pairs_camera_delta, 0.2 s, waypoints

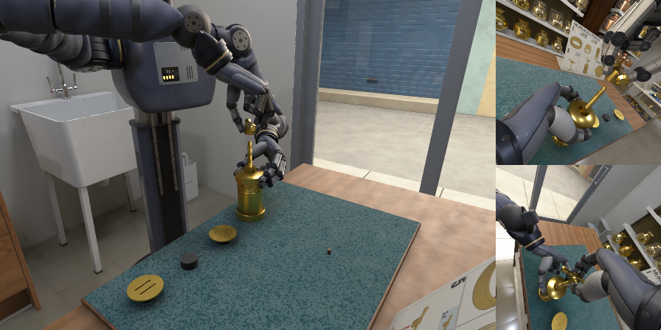R 3 -82 675, 2 92 39, 99 -7 11, 15, tips 15 32 124, 24 64 125, 6 61 124, -10 43 56, -22 42 51. L 7 25 724, -61 64 -46, -74 -25 63, 58, tips 15 -10 125, 24 -85 125, 6 -82 125, -10 -43 56, -22 -42 51. Camera 1214, -1 -92 -39

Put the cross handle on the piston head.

R: position x=+0 y=+4 z=+2 rotation rx=+0.1 ry=-0.2 rz=-0.2 grip=-15 thumb thumb_x=+2 thumb_y=+14 thumb_z=-5 index index_x=-1 index_y=-10 index_z=-3 middle middle_x=+0 middle_y=-4 middle_z=-2 ring ring_x=+0 ring_y=+0 ring_z=+0 little little_x=+1 little_y=-1 little_z=+1 | L: position x=+0 y=+0 z=+0 rotation rx=-0.1 ry=+0.1 rz=-0.2 grip=-15 thumb thumb_x=+0 thumb_y=-28 thumb_z=-5 index index_x=-3 index_y=+17 index_z=-1 middle middle_x=+1 middle_y=+11 middle_z=-2 ring ring_x=+0 ring_y=+0 ring_z=+0 little little_x=+0 little_y=+0 little_z=+0
